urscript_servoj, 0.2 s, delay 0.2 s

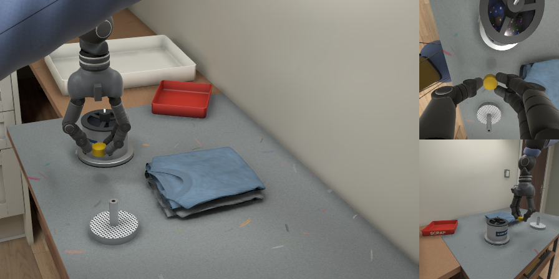R joints 137 42 -129 134 -64 20 -152, 555 -229 105, 0 0 -100, 84 -55 0, 23, tips 0 -23 177, 15 22 178, -15 22 178. Torso joints 514. Camera -199 -1181 776, 67 57 -48, 67 -74 5
servoj([2.3968, 0.7382, -2.2575, 2.3469, -1.1161, 0.3571, -2.6463])
rq_move(217)
set_thumb([0.000, -0.023, 0.177])
set_index([0.015, 0.022, 0.178])
set_middle([-0.015, 0.022, 0.178])
set_torso([0.514])

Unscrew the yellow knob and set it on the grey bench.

servoj([2.2137, 0.7856, -2.2008, 2.3688, -1.1641, 0.2026, -2.5152])
rq_move(243)
set_thumb([0.000, -0.018, 0.175])
set_index([0.015, 0.018, 0.177])
set_middle([-0.015, 0.018, 0.177])
